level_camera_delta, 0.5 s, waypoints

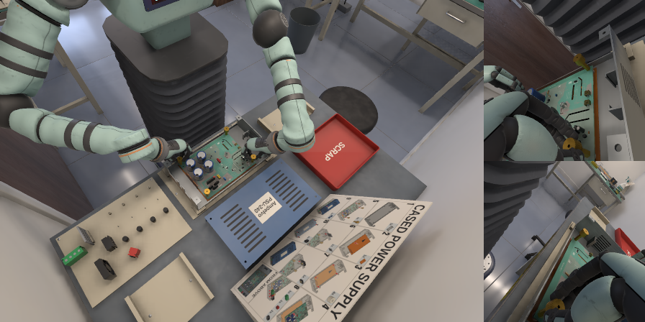R -137 682 370, 0 100 0, 81 0 58, 9, tips 13 28 104, 18 49 106, 3 49 105. L 94 684 390, -1 100 -1, 98 0 -21, 8, tips 12 -27 105, 18 -48 105, 3 -48 105. Base. Camera 731, 7 88 48, 100 -8 0

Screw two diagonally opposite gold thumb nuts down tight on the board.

R499500500500487500502t500498500i500502500m500501500 L500500498500488500502t500502500i500498500m500498500 B500500500
